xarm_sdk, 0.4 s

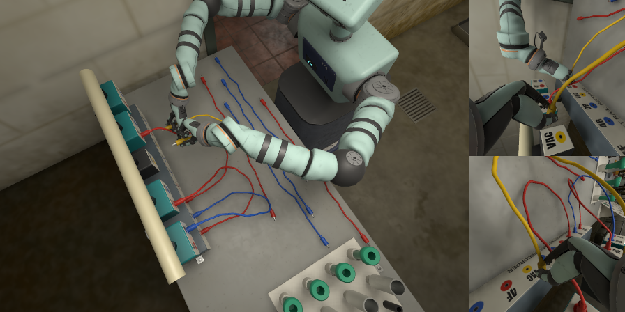R 706 -77 131, 66 -29 -69, 0 92 -39, 2, tips 13 29 104, 13 50 105, 6 37 53. L 695 45 237, 66 -7 -75, 0 100 -10, 2, tips 12 -29 104, 13 -50 105, 5 -38 53. Base. Camera 692 380 912, -15 -30 -94, -87 50 -2
right.set_servo_cartesian([706.2, -76.7, 131.0, -150.5, 37.4, -161.0])
right.set_gripper_position(22)
right.move_thumb(13.0, 29.3, 103.8)
right.move_index(13.2, 50.4, 105.1)
right.move_middle(5.9, 37.5, 52.9)
left.set_servo_cartesian([694.8, 45.2, 237.2, -172.4, 41.1, -174.9])
left.set_gripper_position(23)
left.move_thumb(12.3, -29.1, 104.2)
left.move_index(13.1, -49.9, 105.2)
left.move_middle(5.4, -37.8, 53.0)
base.move(0.0, 0.0, 0.0)

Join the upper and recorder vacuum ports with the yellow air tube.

right.set_servo_cartesian([717.8, -75.8, 65.7, -150.5, 37.4, -160.9])
right.set_gripper_position(5)
right.move_thumb(15.0, 51.3, 93.9)
right.move_index(17.1, 27.4, 94.1)
right.move_middle(5.8, 37.5, 52.9)
left.set_servo_cartesian([721.1, 44.9, 206.8, -172.4, 41.1, -174.8])
left.set_gripper_position(2)
left.move_thumb(15.5, -53.2, 93.6)
left.move_index(17.9, -26.4, 93.9)
left.move_middle(5.4, -37.8, 52.9)
base.move(-0.1, 0.1, 0.0)
